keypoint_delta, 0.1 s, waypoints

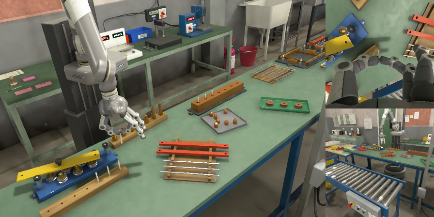R -230 622 899, 6 100 -1, 100 -6 -1, 0, tips 0 -14 157, 30 95 176, 0 9 160, -30 94 176. Base. Camera 801, -4 50 87, 100 9 0

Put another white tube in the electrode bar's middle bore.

R536495539501500500501500500t500505498i500500500m500493495r500500500 B500500499
